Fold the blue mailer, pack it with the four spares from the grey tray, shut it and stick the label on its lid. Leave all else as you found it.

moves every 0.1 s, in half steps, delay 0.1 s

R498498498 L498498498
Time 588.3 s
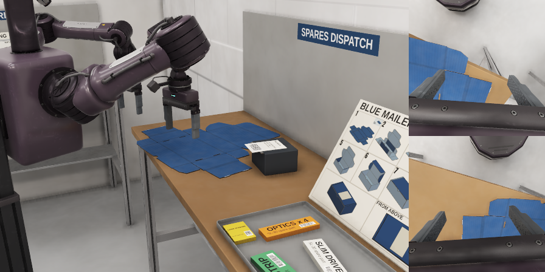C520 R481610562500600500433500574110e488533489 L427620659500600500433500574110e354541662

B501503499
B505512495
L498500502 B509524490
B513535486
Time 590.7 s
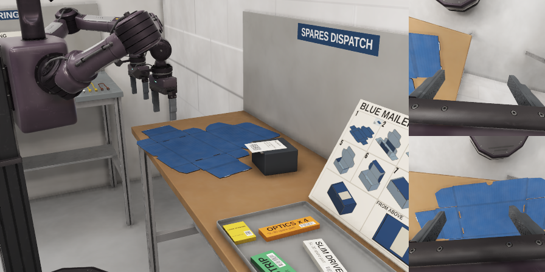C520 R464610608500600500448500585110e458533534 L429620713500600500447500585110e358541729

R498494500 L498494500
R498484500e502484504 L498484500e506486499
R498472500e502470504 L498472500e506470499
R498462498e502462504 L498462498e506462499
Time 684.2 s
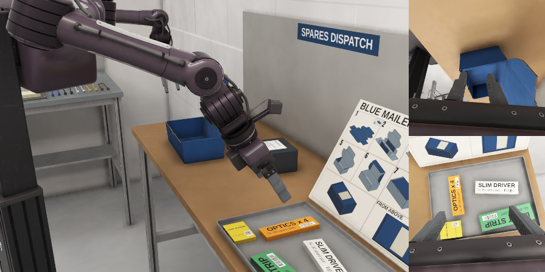C520 R534607464549586514528500404110e432515442 L467607678521588457598480507034e389530671

hold
R500508484503520506495
R505518470507540515487
R508524461510554521500
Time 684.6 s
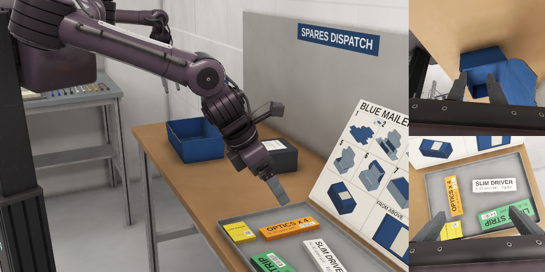C520 R534608462547588511517503402110e433515442 L466607678521588457598480507034e389530671

R510528453512564525479e558518501
R511530451512568527500e564522504
R509528451510568527479e571520509
R507528450510568527500e573518511
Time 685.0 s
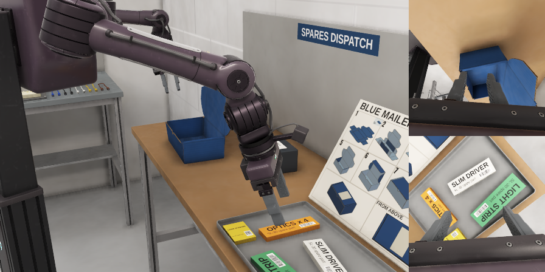C520 R537615451531595500468510406083e445519442 L467607678521588457598480507034e390530671

R507528450512568525493e578516521
R509530451512566525500e586516526
R508528455510564525495
R508522463508554521500
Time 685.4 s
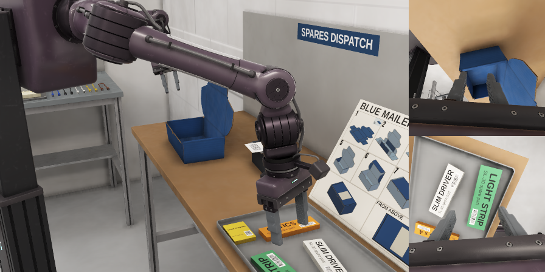C520 R539622440511599498424507435069e461523446 L467607678521588457598480507034e389530671

R505516468506542517500
R500506482503524508500
hold
R494496499498500500500
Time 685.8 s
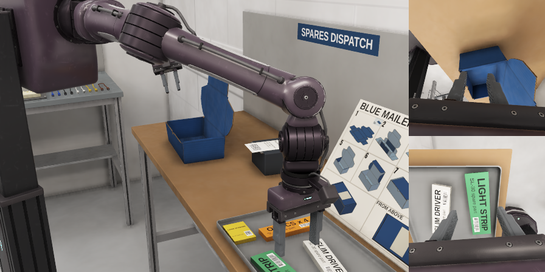C520 R541625435500600501410500457069e475524453 L467607678521588457598480507034e389530671

hold
R498504500
R500530498
R500558496
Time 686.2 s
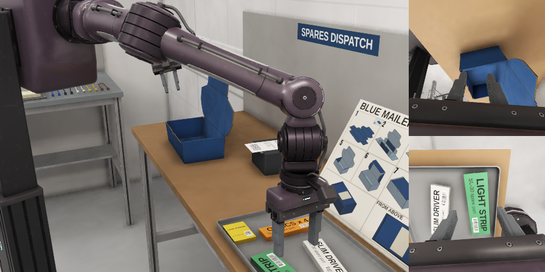C520 R541627435500600500410500457069e475524453 L467607678521588457598480507034e389530671

R501574494
R499578494
R496564498
R496544500500498500477
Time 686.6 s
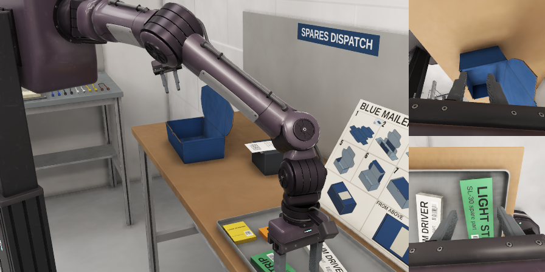C520 R541643434499600500410499457069e484526459 L467607678521588457598480507034e389530671

R494522499
hold
R498498502
hold
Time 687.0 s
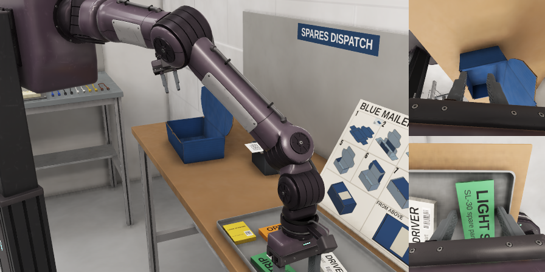C520 R541648434499600500410500456067e488527463 L467607678521588457598480507034e389530671

hold
hold
hold
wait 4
R496492502
